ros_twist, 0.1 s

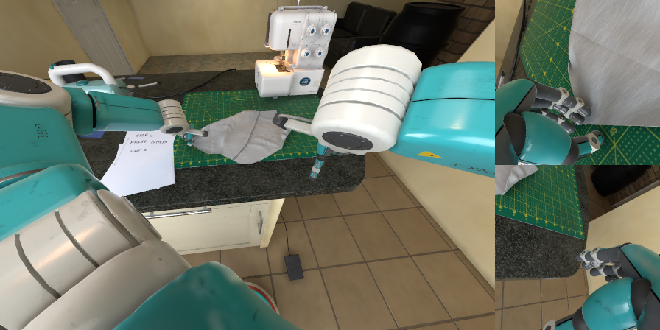R 323 66 1061, 0 0 -100, 100 0 0, 63, tips 10 -8 81, 14 69 82, 3 70 83, -8 70 80, -19 69 68. L 293 439 913, -8 7 -99, -75 -66 2, 13, tips 10 -19 82, 14 -42 83, 3 -43 83, -8 -43 80, -19 -44 72. Camera 96 51 1274, 50 40 -77, 62 -78 0

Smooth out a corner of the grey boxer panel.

right_twist: {linear: {x: 0.002, y: 0.003, z: -0.001}, angular: {x: 0.00, y: 0.00, z: 0.00}}
right_gripper: {position: 0.063}
right_thumb: {thumb_x: 0.000, thumb_y: 0.000, thumb_z: 0.000}
right_index: {index_x: 0.000, index_y: 0.000, index_z: 0.000}
right_middle: {middle_x: 0.000, middle_y: 0.000, middle_z: 0.000}
right_ring: {ring_x: 0.000, ring_y: 0.000, ring_z: 0.000}
right_little: {little_x: 0.000, little_y: 0.000, little_z: 0.000}
left_twist: {linear: {x: 0.021, y: 0.057, z: 0.079}, angular: {x: 0.00, y: 0.00, z: -0.09}}
left_gripper: {position: 0.018}
left_thumb: {thumb_x: 0.000, thumb_y: 0.000, thumb_z: 0.000}
left_index: {index_x: 0.000, index_y: -0.010, index_z: 0.000}
left_middle: {middle_x: 0.000, middle_y: 0.000, middle_z: 0.000}
left_ring: {ring_x: 0.000, ring_y: 0.000, ring_z: 0.000}
left_little: {little_x: 0.000, little_y: 0.000, little_z: 0.000}
